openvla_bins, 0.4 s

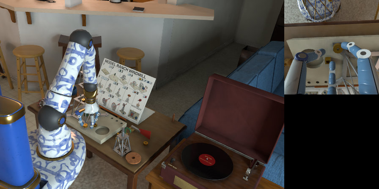R -294 165 1542, -10 86 50, -36 -50 79, 50, tips 0 -27 146, 43 11 148, -22 15 146. Base. Camera 1009, 8 -86 -51

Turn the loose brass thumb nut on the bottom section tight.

101 132 123 130 132 127 58 128 128 128 119 128 125 128 127 129 128 128 128
